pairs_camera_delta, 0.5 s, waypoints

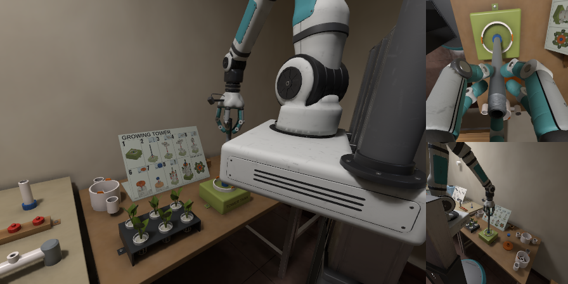R 68 -52 792, -5 95 30, 35 -26 90, 27, tips 0 -22 147, 20 -7 147, 12 17 147, -13 17 147, -21 -7 146. Base. Camera 1254, 5 -95 -30

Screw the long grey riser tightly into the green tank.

position x=+0 y=+0 z=+0 rotation rx=+3.0 ry=-57.9 rz=-18.1 grip=-1 thumb thumb_x=+0 thumb_y=+0 thumb_z=+0 index index_x=+0 index_y=+0 index_z=+0 middle middle_x=+0 middle_y=+0 middle_z=+0 ring ring_x=+0 ring_y=+0 ring_z=+0 little little_x=+0 little_y=+0 little_z=+0 | base forward=+0 left=+0 turn_left=+0.0
